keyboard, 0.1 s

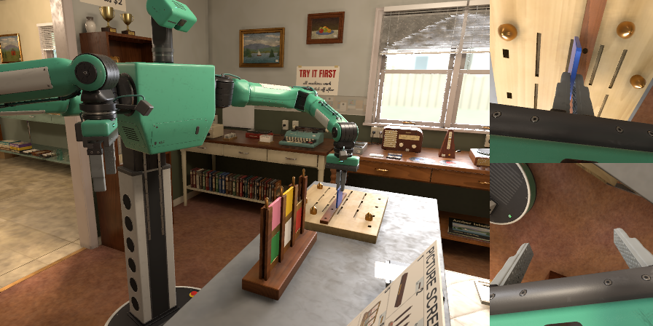R -288 206 673, 0 100 0, 20 0 -98, 110. L 362 402 1197, 0 100 -1, -89 1 45, 5. Base. Camera 527, 0 25 97, 100 -1 0

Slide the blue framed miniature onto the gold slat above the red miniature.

L> a9 r17 s11 x5
